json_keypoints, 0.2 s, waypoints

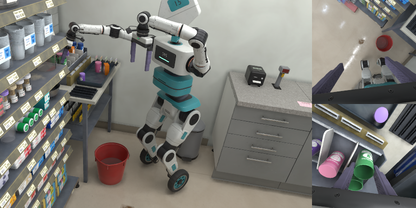R 602 -589 175, 31 -14 -94, 42 91 0, 55. L 428 107 381, 0 0 -100, 0 -100 0, 128. Base. Camera 1307 1252 952, -59 -64 -49, -78 62 12
{"right": {"points": [565.2, -571.9, 288.1, 586.6, -623.2, 175.4, 618.0, -555.4, 175.3]}, "left": {"points": [427.6, 106.7, 501.0, 427.7, 32.5, 381.1, 427.6, 180.5, 380.9]}, "base": [0.0, 0.0, 0.000]}

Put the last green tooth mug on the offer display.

{"right": {"points": [565.2, -572.2, 288.2, 583.5, -629.6, 175.3, 620.8, -549.1, 175.3]}, "left": {"points": [427.6, 106.6, 501.0, 427.7, 32.4, 381.1, 427.6, 180.4, 380.9]}}
